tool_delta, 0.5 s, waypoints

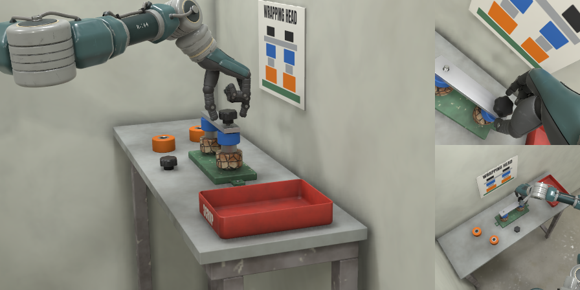R 13 320 1415, 0 100 0, 93 0 38, 30, tips 15 16 124, 15 78 126, 6 43 74, -10 40 66, -21 39 60. Base. Camera 455, -1 26 96, 100 3 0

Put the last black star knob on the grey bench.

R500500500500500479492t500505500i500494500m500500500r500500499l500500500
